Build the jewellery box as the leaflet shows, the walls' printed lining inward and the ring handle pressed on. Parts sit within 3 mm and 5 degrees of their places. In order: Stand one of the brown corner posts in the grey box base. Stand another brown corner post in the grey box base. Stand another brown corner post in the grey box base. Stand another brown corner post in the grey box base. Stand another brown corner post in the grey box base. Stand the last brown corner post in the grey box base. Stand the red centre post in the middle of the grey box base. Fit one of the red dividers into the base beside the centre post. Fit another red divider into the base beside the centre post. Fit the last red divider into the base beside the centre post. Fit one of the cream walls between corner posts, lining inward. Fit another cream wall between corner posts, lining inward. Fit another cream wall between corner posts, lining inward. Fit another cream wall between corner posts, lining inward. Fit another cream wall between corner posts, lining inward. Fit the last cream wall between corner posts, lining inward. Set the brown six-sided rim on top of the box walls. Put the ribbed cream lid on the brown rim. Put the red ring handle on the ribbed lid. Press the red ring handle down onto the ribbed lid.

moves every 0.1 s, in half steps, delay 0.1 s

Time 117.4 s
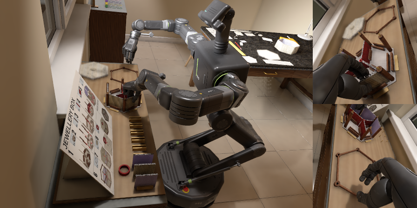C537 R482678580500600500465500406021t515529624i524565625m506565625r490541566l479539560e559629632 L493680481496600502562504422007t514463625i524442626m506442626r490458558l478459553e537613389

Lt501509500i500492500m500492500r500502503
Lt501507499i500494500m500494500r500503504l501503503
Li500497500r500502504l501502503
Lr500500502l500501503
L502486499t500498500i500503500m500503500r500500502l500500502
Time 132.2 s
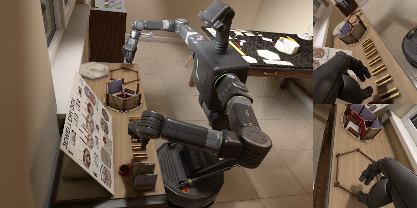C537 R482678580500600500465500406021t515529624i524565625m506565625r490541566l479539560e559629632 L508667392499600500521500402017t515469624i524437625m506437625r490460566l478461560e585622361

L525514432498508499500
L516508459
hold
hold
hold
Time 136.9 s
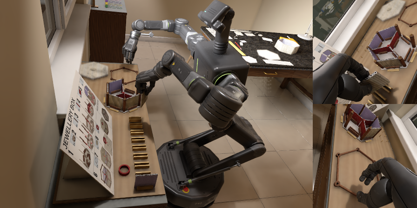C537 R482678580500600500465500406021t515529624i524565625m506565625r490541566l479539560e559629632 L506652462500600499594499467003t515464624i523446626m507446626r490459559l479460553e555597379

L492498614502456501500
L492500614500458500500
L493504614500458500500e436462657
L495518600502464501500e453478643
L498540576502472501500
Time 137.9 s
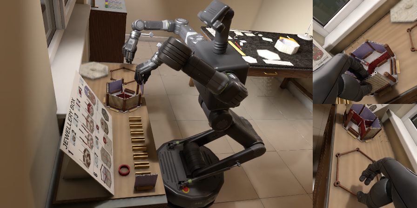C537 R482678580500600500465500406021t515529624i524565625m506565625r490541566l479539560e559629632 L502667501501600500599499517003t515464624i523446626m507446626r490459559l479460553e526589431

L504518499e495506509
Le499500504
hold
hold
hold
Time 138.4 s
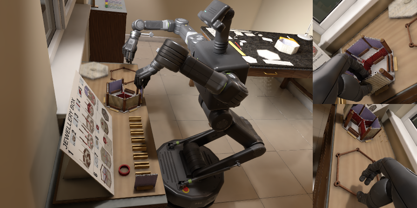C537 R482678580500600500465500406021t515529624i524565625m506565625r490541566l479539560e559629632 L503672501501600500599499516003t515464624i523446626m507446626r490459559l479460553e525591433

hold
L503498497
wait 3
L501498498
L499502498499502502500
L495504495498502506500
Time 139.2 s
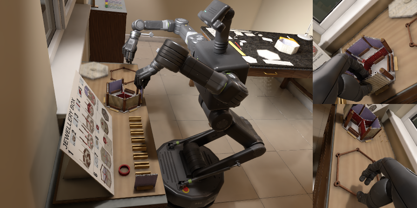C537 R482678580500600500465500406021t515529624i524565625m506565625r490541566l479539560e559629632 L503673501501600500599499516003t515464624i523446626m507446626r490459559l479460553e525592432

L493506494498504508500
L493506494498504508500
L493504494
L493504496
L493506496
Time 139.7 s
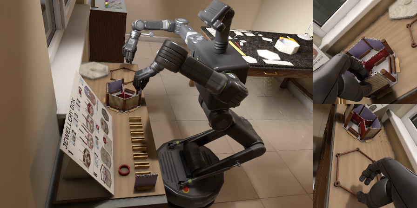C537 R482678580500600500465500406021t515529624i524565625m506565625r490541566l479539560e559629632 L501674500496600499599504514003t515464624i523446626m507446626r490459559l479460553e524592433

L497508497
L501510498
L502510499
hold
L502502499
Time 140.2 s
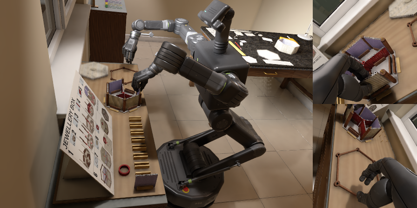C537 R482678580500600500465500406021t515529624i524565625m506565625r490541566l479539560e559629632 L499677500496600498599504514003t515464624i523446626m507446626r490459559l479460553e523594433

hold
hold
hold
L502504499
L502510499t500494498i500502499r500499499l500499499
L502512499t500498500i500501500m500501500r500499500l500499500
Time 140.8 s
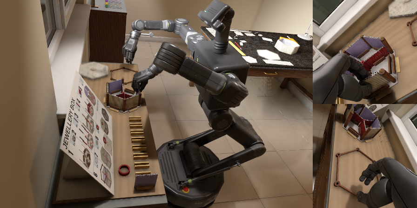C537 R482678580500600500465500406021t515529624i524565625m506565625r490541566l479539560e559629632 L499678500496600499599504514003t515464624i523446626m507446626r490459559l479460553e523594433

L502508499t500501500i500499500m500499500r500501500l500500501
L502504499t500501500i500499500m500499500r500501500l500501501
Lt500502500i500498500m500498500l500501500
Lt500502500i500497500m500497500
Lt500506500i500493500m500493500r500500501l500500501
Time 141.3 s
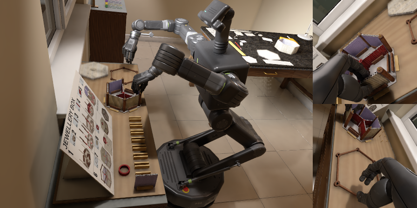C537 R482678580500600500465500406021t515529624i524565625m506565625r490541566l479539560e559629632 L500680500496600499599504514006t515465625i524445626m507445626r491459559l478460554e522596433

Lt500508500i500490500m500490500r500501503l500500503
Lt500505500i500492500r500502503
Lr500500505l500500503
Lm500499500
Lm500500499r499499503
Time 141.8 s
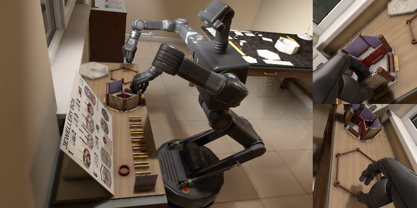C537 R482678580500600500465500406021t515529624i524565625m506565625r490541566l479539560e559629632 L500680500496600499599504514023t515473625i524434626m507434626r491461562l478460557e522596433

Lr499500502l501501502
L501494498t500498499i500502499m500502499l501501502
L501476498t500493498i500504499m500504499r500499500l501500501e507484496
L502454499t500497500i500502500m500502500r500500501l500500501e514472494
L502428499502504501500t500497500i500501500r501500500l501500500e525458486
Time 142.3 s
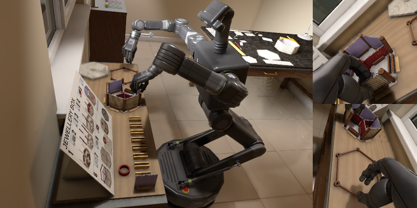C537 R482678580500600500465500406021t515529624i524565625m506565625r490541566l479539560e559629632 L499677500496600499599504514017t515469623i524437625m507437625r490460565l479461559e523595433

L503416490502510501500t500496500i500502500m499501500r500500497l500500498
L508436455500522500500t500501500i500501500m499500500r500500501l501500500
L511468414498532499500i500500501r500500501l500500501
L514490388499538498500i500499500m500499500
L514496380501538498500e571520347
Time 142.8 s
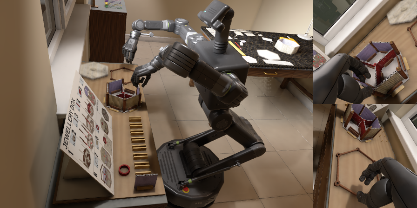C537 R482678580500600500465500406021t515529624i524565625m506565625r490541566l479539560e559629632 L501664486496600499600503494017t515469624i524437626m506437625r490460566l479461560e533588410

L516498380500538500500e589524350
L518496383500538500500
L516496380498540499500
L514498380499540498500
L515498378498540499500
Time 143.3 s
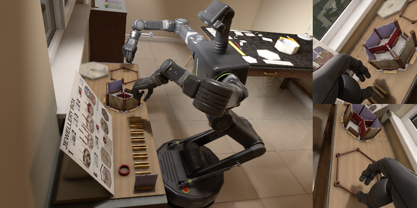C537 R482678580500600500465500406021t515529624i524565625m506565625r490541566l479539560e560629632 L504664460497600500594503465018t515469624i524437625m506437625r490460566l479461560e553595381

L514498380498538499500
L514498380498538499500e617562443
L515498378498540499500e604562460
L514498381498540499500e587558472
L516498382498540499500e569550484
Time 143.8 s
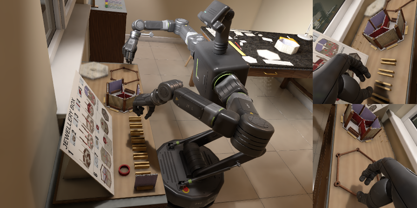C537 R482678580500600500465500406021t515529624i524565625m506565625r490541566l479539560e559629632 L507663430498600501578502437018t515469624i524437625m506437625r490460566l479461560e582612363

L516500380498542499500
L516500380498542499500
L514502381498540499500
L514506381497540497500
L514512381497540497500
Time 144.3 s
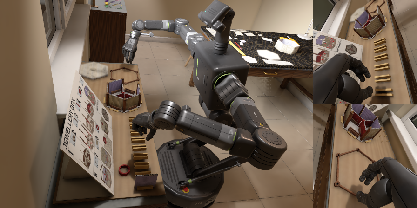C537 R482678580500600500465500406021t515529624i524565625m506565625r490541566l479539560e559629632 L510664401499600501552502415018t515469624i524437625m506437625r490460566l479461560e595622360

L513514385498540499500
L514520390498540499500e475490501
L512520395496538499500e466486503
L510516420496528499500e468488504
L507512446498520499500e475494501
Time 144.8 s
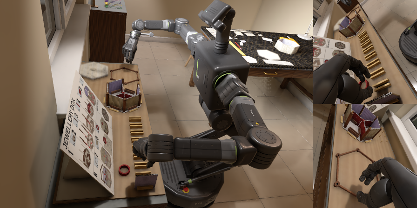C537 R482678580500600500465500406021t515529624i524565625m506565625r490541566l479539560e559629632 L514669372500600500521501402018t515469624i524437625m506437625r490460566l479461560e590621360

L502504476498510499500
L502500492
hold
L502498501
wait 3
L501498502
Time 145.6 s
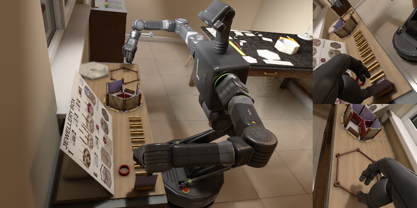C537 R482678580500600500465500406021t515529624i524565625m506565625r490541566l479539560e559629632 L514670369500600500517500401018t515469624i524437625m506437625r490460566l479461560e588620361

hold
hold
L500500500
L500512500t500496500i500504500m500504500
L500524500
L502536499i500504500m500504500
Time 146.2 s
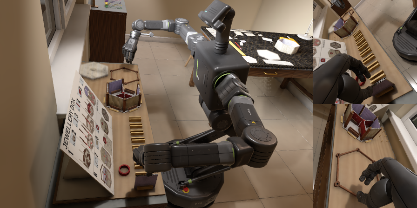C537 R482678580500600500465500406021t515529624i524565625m506565625r490541566l479539560e559629632 L514670369500600500517500401016t515469624i524438625m506437625r490460566l479461560e588621361

L502542499t500497500i500504500m500504500
L502540499t500497500i500504500m500504500
L501532498t500497500i500505500m500504500
L501518498t500497500i500505500m500504500
Lt500501500m500504500
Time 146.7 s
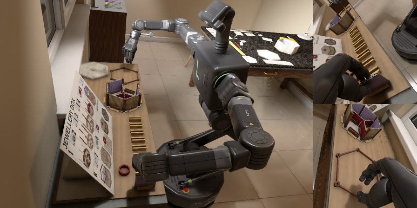C537 R482678580500600500465500406021t515529624i524565625m506565625r490541566l479539560e559629632 L514680368500600500517500401005t515464624i524444625m506444625r490460566l479461560e588623361

Lt500498499i499501499m500500499
Lt501493498i499502499m500501499r500500498l500500498
Lt501491498r500500497
Lt501493498l501500497
Li499504499m500503499r500500497
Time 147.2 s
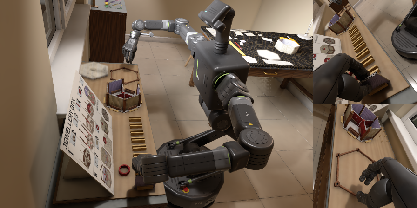C537 R482678580500600500465500406021t515529624i524565625m506565625r490541566l479539560e559629632 L514681368500600500517500401003t515463624i524445626m506445625r490460564l479461558e588623361

L502488501r500500497l501499497
L502468501
L497446518500502500500r500500497l500500498
Re500502500 L493436548500506500500m500502499r500499498l500499498e498480501
L487432577500510500500e491476504
